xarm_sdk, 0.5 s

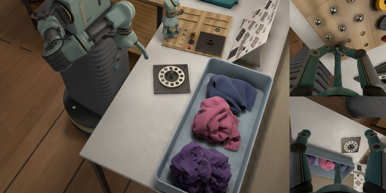R 444 -181 1116, 0 0 -100, 0 100 0, 142, tips 0 -82 147, 71 41 147, -71 41 147. L 390 285 820, 0 0 -100, 97 25 0, 12, tips 0 14 147, 14 -9 147, -11 -6 146. Base. Camera 1000 -848 2110, -32 45 -83, 83 55 -2
right.set_servo_cartesian([443.9, -180.8, 1116.4, -180.0, -0.2, -180.0])
right.set_gripper_position(850)
right.move_thumb(0.0, -81.8, 146.7)
right.move_index(70.7, 40.8, 146.7)
right.move_middle(-70.7, 40.8, 146.7)
left.set_servo_cartesian([390.4, 285.2, 819.6, 179.9, 0.1, 104.6])
left.set_gripper_position(74)
left.move_thumb(0.0, 13.9, 146.8)
left.move_index(13.9, -8.6, 146.5)
left.move_middle(-10.6, -6.3, 146.1)
base.move(0.0, 0.0, 0.0)

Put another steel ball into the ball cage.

right.set_servo_cartesian([443.6, -181.3, 1116.5, -180.0, -0.1, -180.0])
left.set_servo_cartesian([448.7, 196.6, 870.8, 179.9, 0.2, 108.5])
left.set_gripper_position(0)
left.move_thumb(0.0, 7.3, 143.7)
left.move_index(4.3, -2.3, 141.7)
left.move_middle(-3.4, -1.6, 142.0)
